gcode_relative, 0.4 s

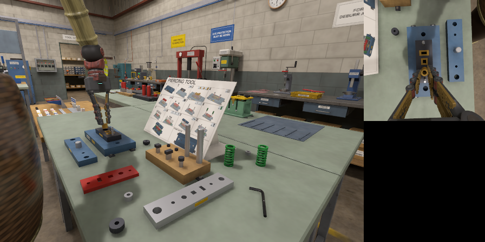R 506 170 971, -5 -20 -98, -96 27 -1, 18. Base. Camera 57 -518 1178, 81 53 -26, 55 -83 2

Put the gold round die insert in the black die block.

G91 G1 X-0.4 Y-0.4 Z-3.6 A0.0 B0.0 C0.0 S9.7
